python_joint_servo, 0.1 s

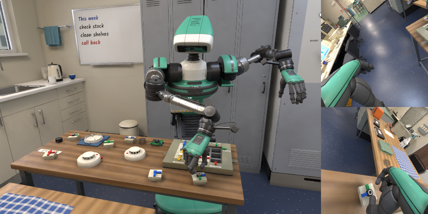R joints 91 7 -95 56 48 -85 99, 666 -72 842, 1 -2 -100, 71 -70 2, 18, tips 17 24 106, 17 70 107, 6 43 74, -10 40 66, -21 39 60. L joints 67 123 -48 133 100 -53 20, 374 401 1035, 0 1 -100, -100 1 0, 96, tips 15 12 123, 21 -106 124, 4 -106 125, -13 -107 122, -28 -104 102. Torso joints 220. Base. Camera 1335 -193 1287, -96 -1 -28, 0 100 -3
right.servo_j([1.583, 0.127, -1.665, 0.970, 0.846, -1.479, 1.722])
right.gripper.move(0.018)
right.move_thumb(0.017, 0.024, 0.106)
right.move_index(0.017, 0.070, 0.107)
right.move_middle(0.006, 0.043, 0.074)
right.move_ring(-0.010, 0.040, 0.066)
right.move_little(-0.021, 0.039, 0.060)
left.servo_j([1.165, 2.143, -0.840, 2.316, 1.737, -0.930, 0.342])
left.gripper.move(0.096)
left.move_thumb(0.015, 0.012, 0.123)
left.move_index(0.021, -0.106, 0.124)
left.move_middle(0.004, -0.106, 0.125)
left.move_ring(-0.013, -0.107, 0.122)
left.move_little(-0.028, -0.104, 0.102)
torso.move(0.220)
base.move(0.000, 0.000, 0.000)

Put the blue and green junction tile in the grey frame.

right.servo_j([1.557, 0.110, -1.671, 0.934, 0.831, -1.453, 1.727])
right.move_middle(0.006, 0.044, 0.073)
